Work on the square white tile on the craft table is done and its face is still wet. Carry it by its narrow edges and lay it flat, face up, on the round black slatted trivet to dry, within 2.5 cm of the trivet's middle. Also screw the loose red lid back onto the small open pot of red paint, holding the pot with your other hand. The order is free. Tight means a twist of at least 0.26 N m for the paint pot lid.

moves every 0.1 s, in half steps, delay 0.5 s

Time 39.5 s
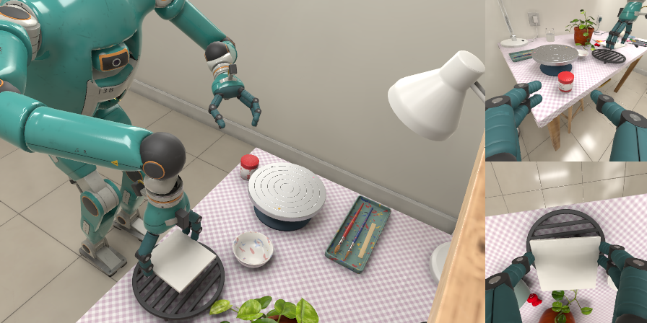C541 R477664363500600500561499579095t500444646i512555647m488556647e407602387 L510656466528534410405500470074t500546645i512455647m488455646e497665588

R500508500
R502522499
R503532500
R501532502
R500526500
R500518500
R500512500
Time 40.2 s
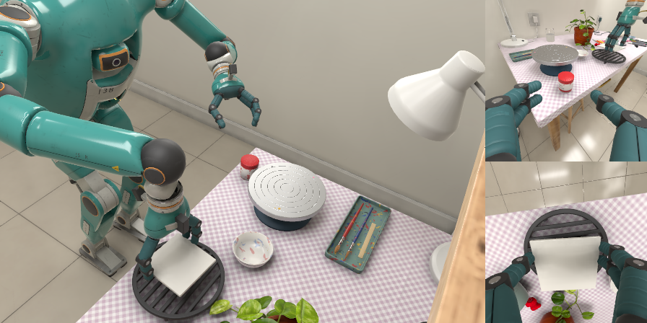C541 R477665363500600500561500579095t500444646i512555647m488556647e407603387 L510656466528534410405500470074t500546645i512455647m488455646e497665588

hold
hold
Rt500515501i500490501m500490501
R500498500t500505500i500497500m500497500
Rt500499500i500501500m500501500
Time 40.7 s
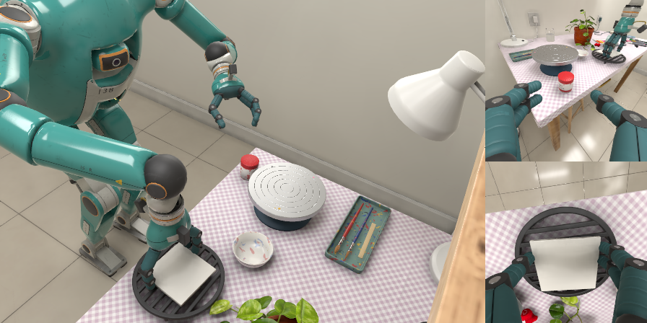C541 R477672363500600500561500579095t500444646i512555647m488556647e408606387 L510656466528534410405500470074t500546645i512455647m488455646e497665588

R500494500t500498500i500502500m500502500
R500482500t500497500i500503500m500503500
R500466500t500496500i500504500m500504500
R497448503t500488500i500512500m500512500
R495432504t500488501i500514500m500514500e496464498
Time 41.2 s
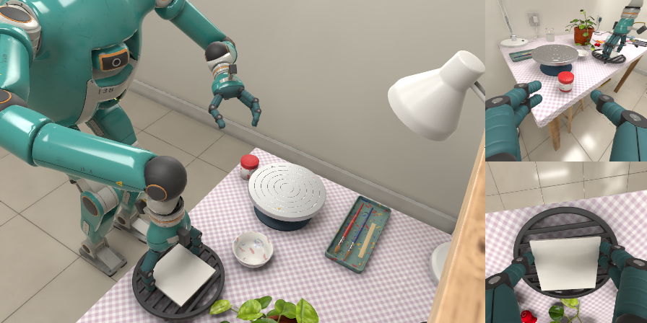C541 R478672363500600500561500579098t500442646i512557647m488557647e408606387 L510656466528534410405500470074t500546645i512455647m488455646e497665588

R490422506e490458498
R481420511t500495500i500505500m500505500e480464496
R473424515t500496499e469466495
R470432518e468470496
R473448518e476476497
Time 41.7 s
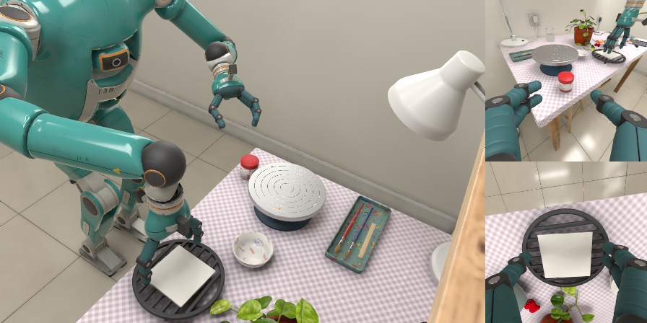C541 R477659364501600500561500579125t500429646i512571647m488571647e406601387 L510656466528534410405500470074t500546645i512455647m488455646e497665588

R480464514e480482498
R490482506
hold
hold
R500500500
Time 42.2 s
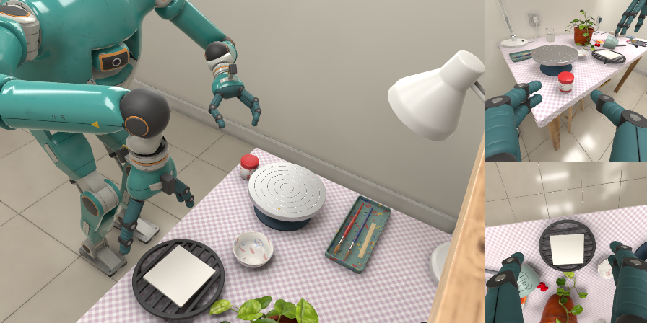C541 R471642368501600500561500579126t500425645i512574647m488574647e399592386 L510655466528534410405500470074t500546645i512455647m488455646e497665588

hold
hold
hold
hold
hold
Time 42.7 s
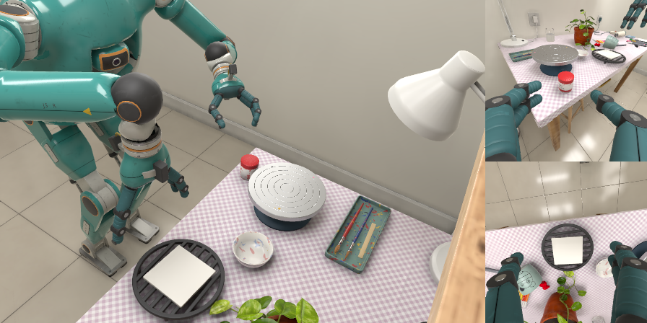C541 R469640369500600500561500579126t500424645i512574647m488574647e397591386 L510656466528534410405500470074t500546645i512455647m488455646e496665588

hold
hold
hold
hold
hold
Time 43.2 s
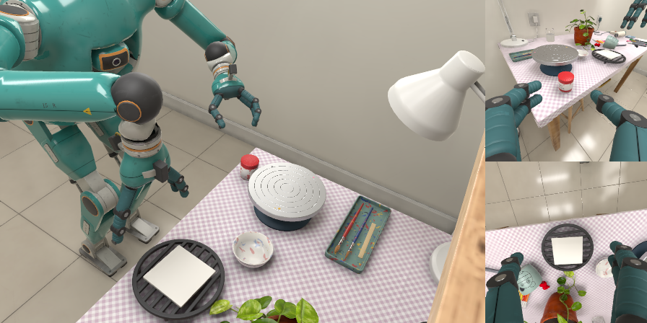C541 R469640369500600500561500579126t500424645i512574647m488574647e397591386 L510656466528534410405500470074t500546645i512455647m488455646e496665588

done
